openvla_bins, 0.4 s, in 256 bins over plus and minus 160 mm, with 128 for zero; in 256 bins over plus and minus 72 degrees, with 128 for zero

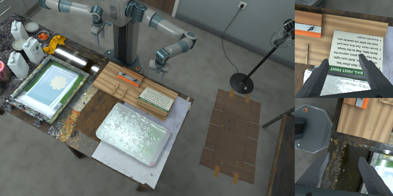R -351 -430 1632, -10 45 89, -37 81 -46, 70. L 58 -144 1550, -13 44 89, 98 22 4, 70. Base. Camera 1579, 11 -45 -88

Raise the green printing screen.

128 128 128 128 128 128 140 128 128 128 128 128 128 140 144 61 126
